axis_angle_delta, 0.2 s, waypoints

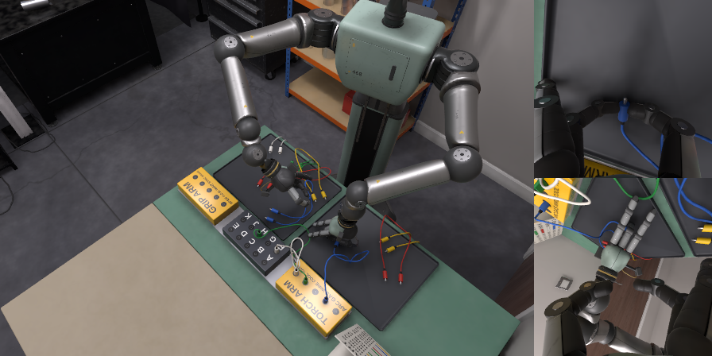R 570 -1 179, -11 79 -60, -79 -43 -44, 26, tips 0 -23 129, 23 102 129, 0 21 131, -23 102 129. L 567 123 5, 2 -7 -100, -10 99 -8, 6, tips 0 14 127, 23 -95 136, 0 -10 130, -23 -95 136. Base. Camera 1237 267 1271, -50 -32 -81, -52 85 -1

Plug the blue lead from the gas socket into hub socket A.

right position: 0.1 0.3 0.0; rotation: -0.22 0.80 -0.56 6.3; gripper: 3.5; thumb: 0.0 -0.5 0.0; index: 0.0 0.0 0.0; middle: 0.0 0.5 0.0; ring: 0.0 0.0 0.0
left position: 0.0 0.0 1.0; rotation: 0.97 0.25 0.05 1.4; gripper: 0.0; thumb: 0.0 -1.7 -1.0; index: 0.0 0.6 0.4; middle: 0.0 2.8 -2.1; ring: 0.0 0.6 0.4
base: 0.0 0.0 0.0
